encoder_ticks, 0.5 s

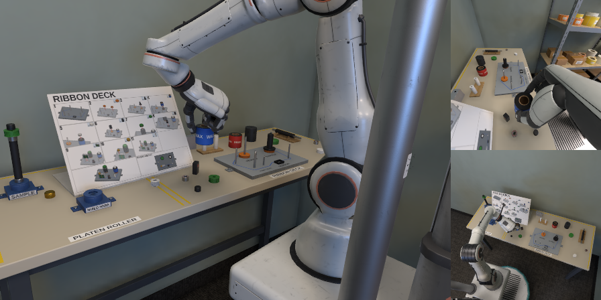R joints -14 6 111 -73 97 131, 552 -70 177, 40 -24 -89, -54 -84 -1, 30, tips 21 31 177, 21 101 178, 9 64 89, -14 60 79, -31 59 73. Torso joints 428. Base. Camera -204 604 450, 67 -68 -32, -70 -71 5
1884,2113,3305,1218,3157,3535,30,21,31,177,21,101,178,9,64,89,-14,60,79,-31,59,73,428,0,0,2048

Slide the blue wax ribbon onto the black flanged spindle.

2048,2157,3243,1203,3131,3501,15,24,55,172,25,78,173,9,63,90,-14,61,79,-30,59,73,428,0,0,2048
